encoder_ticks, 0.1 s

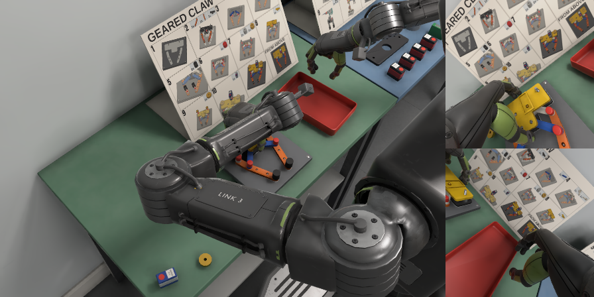R joints 91 77 -113 125 47 -44 51, 420 -283 76, 0 0 -100, 96 26 0, 36, tips 15 21 124, 23 72 126, 7 72 125, -10 40 66, -21 39 60. L joints 73 20 -98 112 32 -87 97, 431 1 50, 0 1 -100, -100 2 0, 82, tips 15 2 124, 24 -95 125, 7 -95 125, -10 -41 60, -22 -40 54. Torso joints 380. Base. Camera 16 492 915, 40 -40 -82, -70 -71 0
3079,2922,758,3467,2584,1551,2633,36,15,21,124,23,72,126,7,72,125,-10,40,66,-21,39,60,2877,2276,931,3327,2417,1054,3149,82,15,2,124,24,-95,125,7,-95,125,-10,-41,60,-22,-40,54,380,0,0,2048

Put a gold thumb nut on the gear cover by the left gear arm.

3079,2921,758,3467,2584,1551,2633,36,15,21,124,23,72,126,7,72,125,-10,40,66,-21,39,60,2877,2276,931,3327,2418,1054,3149,82,16,2,124,23,-96,125,7,-96,125,-10,-41,64,-22,-40,58,380,0,0,2048
